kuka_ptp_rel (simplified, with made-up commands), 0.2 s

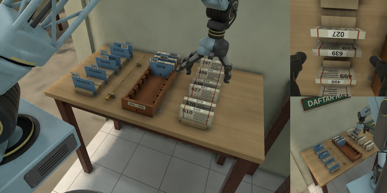R joints 37 44 19 89 -18 49 -109, 740 -297 118, 0 0 -100, -14 99 0, 140, tips 0 -83 176, 30 125 157, 0 80 178, -30 125 157. Torso joints 496. Base. Camera -18 -456 613, 65 41 -64, 52 -85 -2

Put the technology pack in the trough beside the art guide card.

PTP_REL {A1 -0.15, A2 0.78, A3 -0.24, A4 0.05, A5 -0.25, A6 -0.80, A7 0.15}
GRIP(139.5)
